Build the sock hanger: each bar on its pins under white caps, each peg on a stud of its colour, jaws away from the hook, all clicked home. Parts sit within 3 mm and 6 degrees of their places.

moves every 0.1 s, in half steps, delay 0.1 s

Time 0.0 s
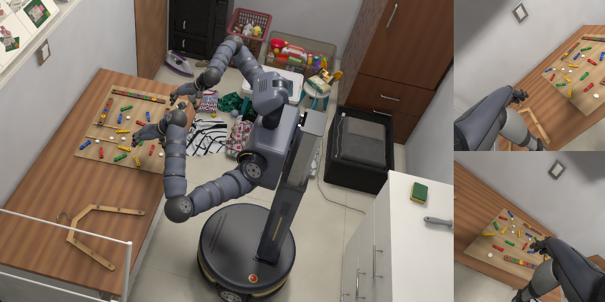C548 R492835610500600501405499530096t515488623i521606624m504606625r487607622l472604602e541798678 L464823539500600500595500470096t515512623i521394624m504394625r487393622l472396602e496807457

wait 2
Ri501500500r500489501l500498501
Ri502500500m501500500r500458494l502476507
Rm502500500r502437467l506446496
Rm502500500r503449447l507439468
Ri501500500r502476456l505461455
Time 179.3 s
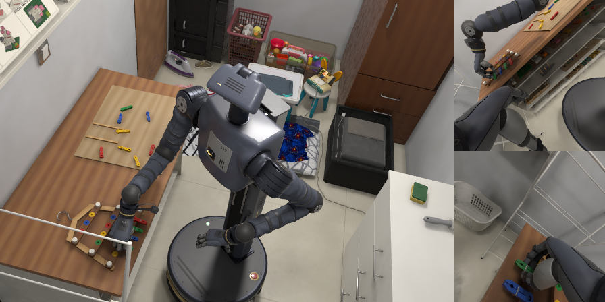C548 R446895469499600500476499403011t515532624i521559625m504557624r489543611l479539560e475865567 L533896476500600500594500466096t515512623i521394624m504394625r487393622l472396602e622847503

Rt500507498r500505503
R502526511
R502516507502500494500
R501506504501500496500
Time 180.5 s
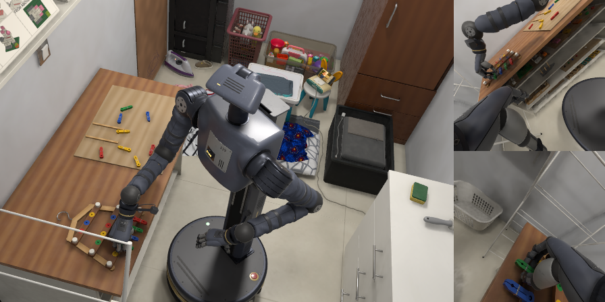C548 R446896469500600500476500403017t515528625i520562625m504560623r489544612l479539560e475865567 L533896476500600500594500466096t515512623i521394624m504394625r487393622l472396602e622847503

Ri500503500m501503500r500505503
Rt499496500i501503500m500503500r500505503
Ri501503500m499503500
Rr500505503
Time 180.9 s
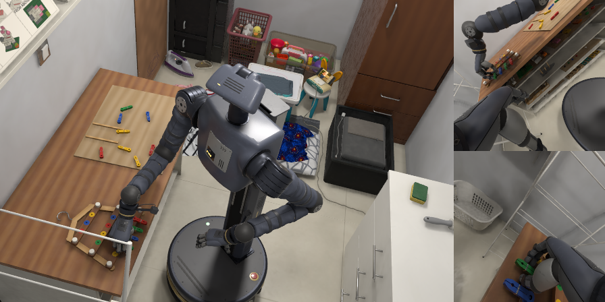C548 R446896469499600500476500403024t515524625i521565625m505562623r489545612l479539560e475865567 L533896476500600500594500466096t515512623i521394624m504394625r487393622l472396602e622847503

Rm499503499
Rm499503500r500505503
Rm500504500
hold
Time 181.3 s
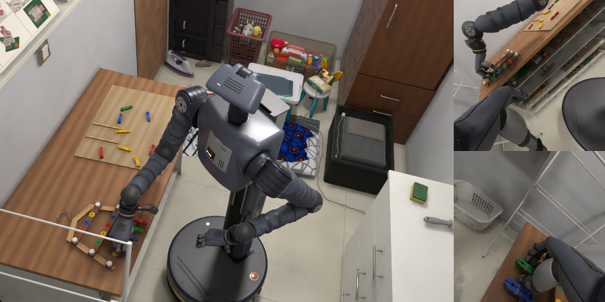C548 R446896470499600500476500403027t515524625i522566625m503566623r489545611l479539560e475865567 L533896476500600500594500466096t515512623i521394624m504394625r487393622l472396602e622847503

Rr499505503
R500504500r498508507
R500498500m500500501
R499492497500500500500r498508507
R499484497m500499500r498510507
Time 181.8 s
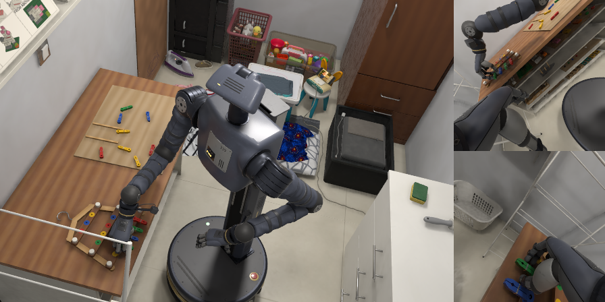C548 R446895470499600500476500403028t515524625i522566625m504568623r488547614l479539560e474865567 L533896476500600500594500466096t515512623i521394624m504394625r487393622l472396602e622847503

R499478497r500510506
R499472502t500501500m500499500r501502502
R499470510498506499500t500502499m500499501r501495498
R495474539500526500500m500499502r501492496
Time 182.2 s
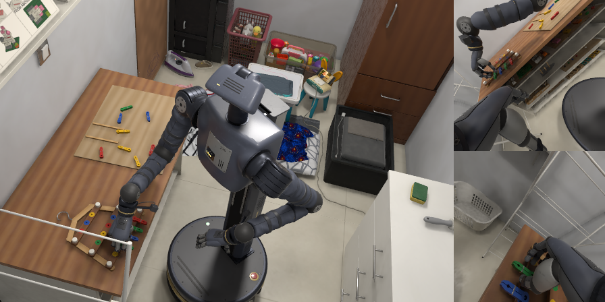C548 R446890470499600500475500403027t515525625i522566625m504567623r488556621l479539560e474865566 L533896476500600500594500466096t515512623i521394624m504394625r487393622l472396602e622847503

R491480569500548500500t500502500i499500501r500494497
R486490588500562500500t500501500
R485498598500568500500t500501500
R483500602500570500500e565504550
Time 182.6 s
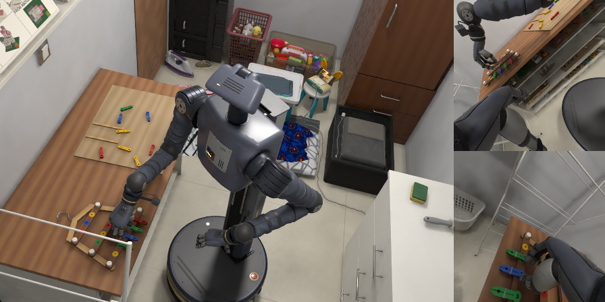C548 R443886488500600499436499423025t515527625i521566626m504566625r488549617l479539560e486867577 L533896476500600500594500466096t515512623i521394624m504394625r487393622l472396602e622847503

R483500602502572501500e553498548
R483502602503572499500e553496537
R485502603501572498500e538494537
R485502603502572501500e536494530
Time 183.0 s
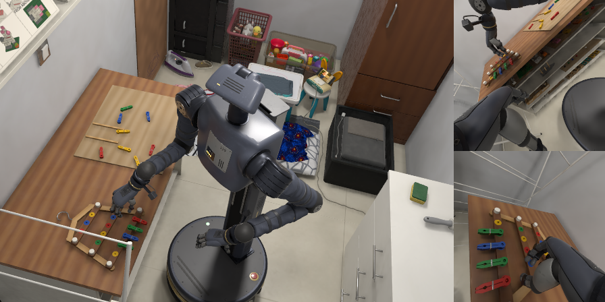C548 R440886508500600499408500461024t515527625i521566626m504566625r488548617l479539560e497867587 L533896476500600500594500466096t515512623i521394624m504394625r487393622l472396602e622847503

R483500602502572501500e529494525
R484500600502572501500e521494520
R483502602503572499500e525496507
R483502602501572498500e519496507
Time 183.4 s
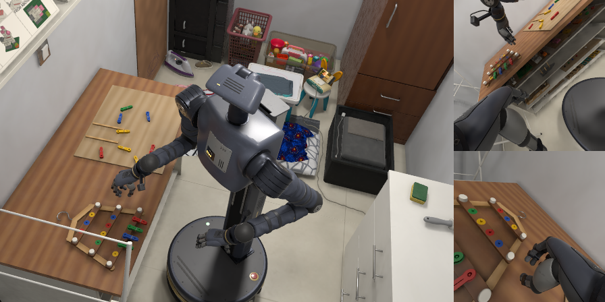C548 R436886530499600499401500515024t515527625i521566626m504566625r488548617l479539560e503865591 L533896476500600500594500466096t515512623i521394624m504394625r487393622l472396602e622847503

R485500603500572500500e506498508
R483500604502572501500e505502498
R483502602503572499500e508504482
R483500602501572498500e505506474
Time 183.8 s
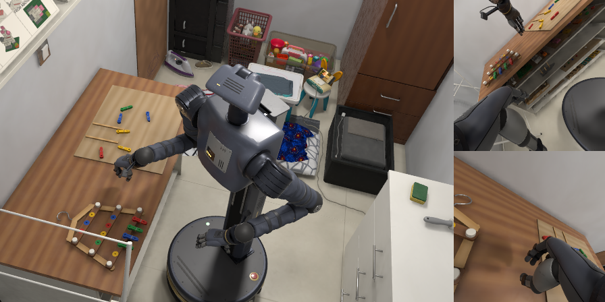C548 R432886552500600499423500564024t515527625i521566626m504566625r488548617l479539560e505865591 L533896476500600500594500466096t515512623i521394624m504394625r487393622l472396602e622847503

R483500602501574498500e495508471
R483500602503572499500e490512454
R482502602502572501500e488518420
R483502602502572501500e473518400
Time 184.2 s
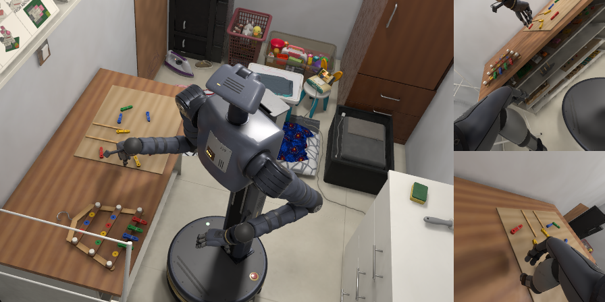C548 R427886578499600499474501597024t515527625i521566626m504566625r488548617l479539560e504868580 L533896476500600500594500466096t515512623i521394624m504394625r487393622l472396602e622847503

R486504601501572498500e452510407
R487514591501566498500e441502437
R488526576501554498500e447498465
R492530546501532498500e469498472
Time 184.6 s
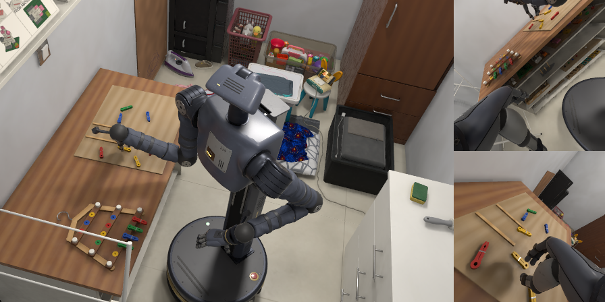C548 R424888595500600499518501598024t515527625i521566626m504566625r488548617l479539560e494869566 L533896476500600500594500466096t515512623i521394624m504394625r487393622l472396602e622847503

R499528516e493500478
R502518501502502501500e503500491
hold
hold
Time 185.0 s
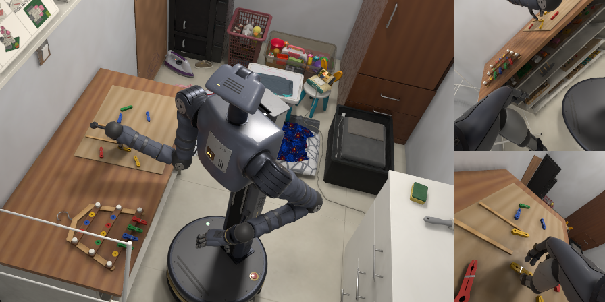C548 R424893599500600500527500596024t515527625i521566626m504566625r488548617l479539560e493869563 L533896476500600500594500466096t515512623i521394624m504394625r487393622l472396602e622847503

hold
R498508499
R501516498
R501522498e509502510
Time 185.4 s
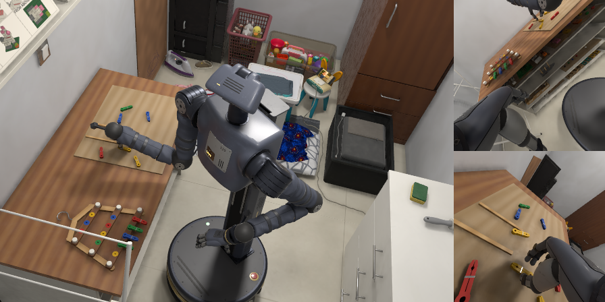C548 R424894599500600500527500596024t515527625i521566626m504566625r488548617l479539560e494869563 L533896476500600500594500466096t515512623i521394624m504394625r487393622l472396602e622847503

R501526498e509502512
R500522500e507500505
R500514500
R501508498
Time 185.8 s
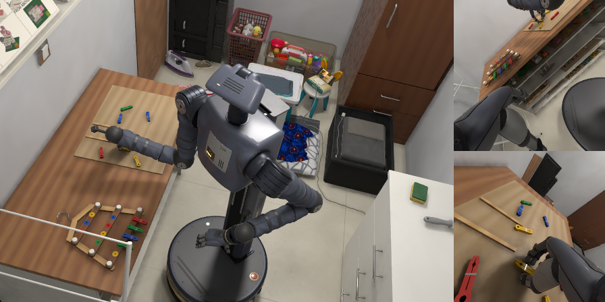C548 R424899599500600500527500596024t515527625i521566626m504566625r488548616l479539560e495869564 L533896476500600500594500466096t515512623i521394624m504394625r487393622l472396602e622847503

R499506497
Rr500501501
hold
Rt500507500i501497500m500497501
Ri501495500
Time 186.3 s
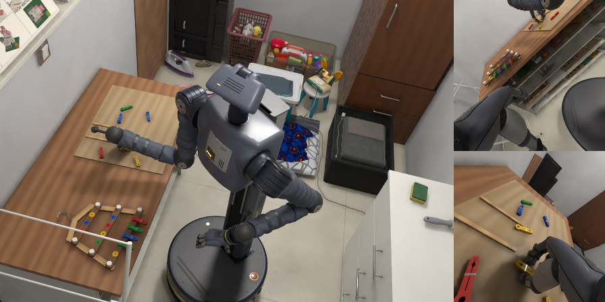C548 R424899600500600500527500596024t515527625i521566626m504566625r488547615l479539560e495869564 L533896476500600500594500466096t515512623i521394624m504394625r487393622l472396602e622847503

Ri501495499m500496500r500500501
Rt500504500i500494499m500495499
Rt500504499i500494498m500495498
Rt499505499m500495499
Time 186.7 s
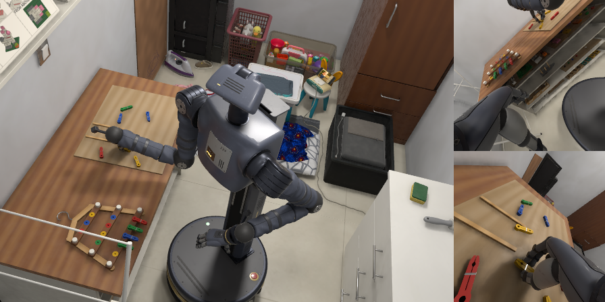C548 R424899599500600500527500596012t515533625i522560625m504560625r489547615l479539560e495869564 L533896476500600500594500466096t515512623i521394624m504394625r487393622l472396602e622847503

Rt499503499i499494498m500495499
Rt498503499
Rm500495498
hold
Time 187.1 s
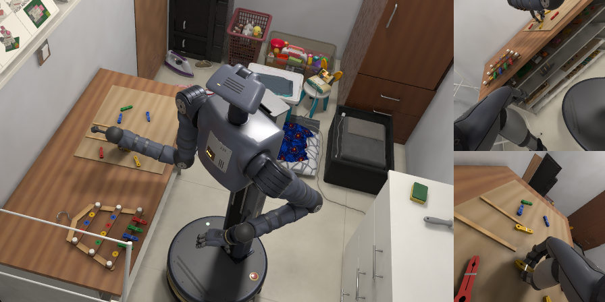C548 R424899599500600500527500596010t515532625i521558624m504558625r489546615l479539560e495869564 L533896476500600500594500466096t515512623i521394624m504394625r487393622l472396602e622847503

hold
R501492498
R499476496
R500452487500492500500t501503499
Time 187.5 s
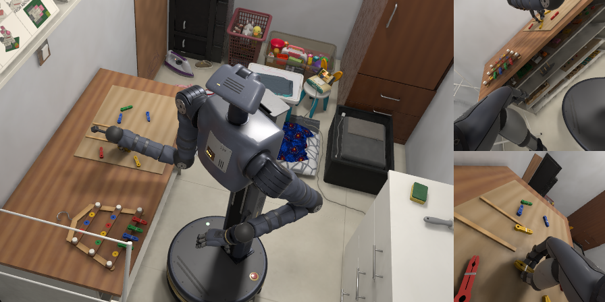C548 R424897599500600500527500596011t514531625i521557624m504557624r489546616l479539560e495869564 L533896476500600500594500466096t515512623i521394624m504394625r487393622l472396602e622847503

R504438472500482500500t502506499
R508450439500462500500t502508498e528502516
R510476410500444500500t502511497e550502532
R512494398500434500500t502513496e557498537
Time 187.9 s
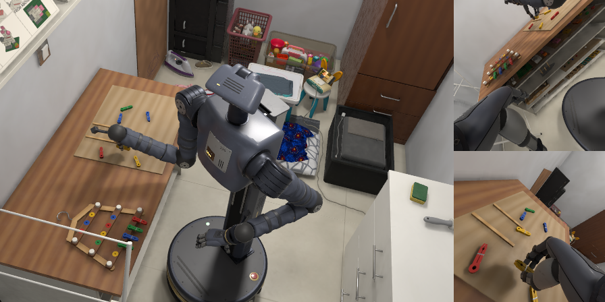C548 R425887587500600500500500600010t515532625i521557624m504557624r489546616l479539560e500869568 L533896476500600500594500466096t515512623i521394624m504394625r487393622l472396602e622847503

R513500395500432500500t502514496e551496530
R513500395498432499500e539494533
R513502395498432499500e530494529
R512502394498432499500e521494524
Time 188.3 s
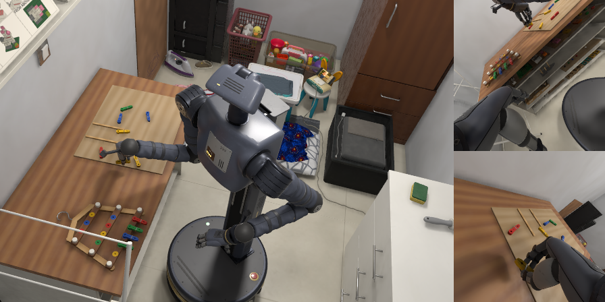C548 R429886564500600500451500587009t516534624i521559625m504557625r489547616l479539560e509868575 L533896476500600500594500466096t515512623i521394624m504394625r487393622l472396602e622847503

R512502392498434499500e511496518
R512502394498434499500e502498518
R512500394497432501500e490500522
R512500394497432501500e458498541
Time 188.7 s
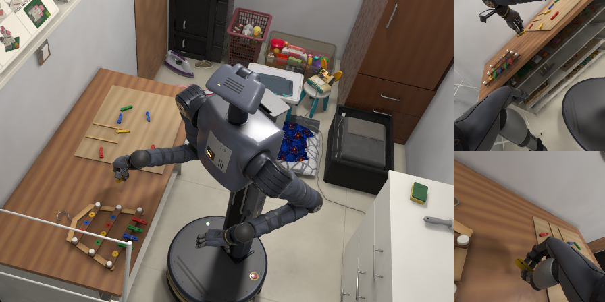C548 R432886540500600500415500552009t516534624i521559625m504557625r489547616l479539560e509868579 L533896476500600500594500466096t515512623i521394624m504394625r487393622l472396602e622847503

R512500394498432499500e425494550
R511502396498432499500e427494532
R511502396498432499500e443498506
R512500394498432499500e449500489
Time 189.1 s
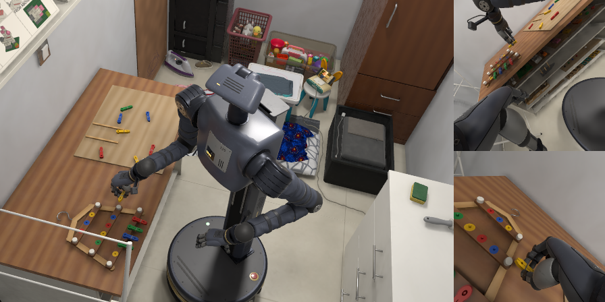C548 R436887515500600500400500497009t516534624i521559625m504557625r489547616l479539560e494867584 L533896476500600500594500466096t515512623i521394624m504394625r487393622l472396602e622847503

R512500394498432499500e447498482
R512500394497432501500e443498476
R511500396497434501500t498500500e441496469
R509500395498434499500t496500500
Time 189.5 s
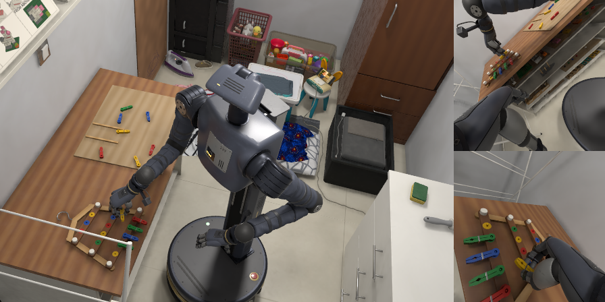C548 R439887495500600500411500454010t516533625i521559625m504557625r489547616l479539560e482867579 L533896476500600500594500466096t515512623i521394624m504394625r487393622l472396602e622848503

R510500393498432499500t495501500
R510500393498432499500t496505499i500497499
R509500395498434499500t499508498
R508504403496440499500t501511497i500498499
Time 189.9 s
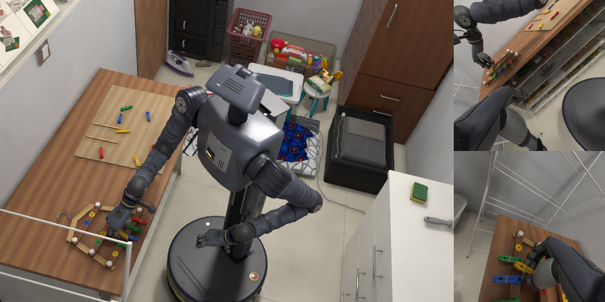C548 R442887472500600501445501416011t512530625i521556624m504557624r488547616l479539560e469864567 L533896476500600500594500466096t515512623i521394624m504394625r487393622l472396602e622847503

R506510417496448499500
R503516448498468499500
R499520478498486499500t503503499
R498514495t504504499
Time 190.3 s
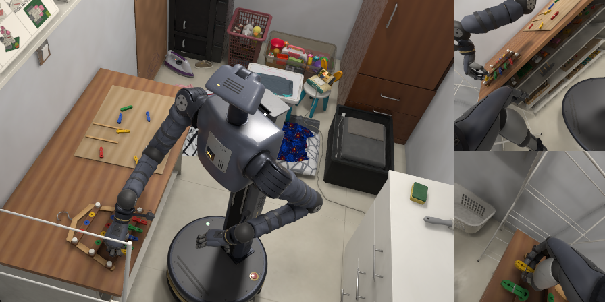C548 R443890460500600501469501405010t514532625i521557624m504557624r488547616l479539560e463861560 L533896476500600500594500466096t515512623i521394624m504394625r487393622l472396602e622847503

Rt505507498
Rt504510498
Rt503512497m500498499
R500500500t500512497
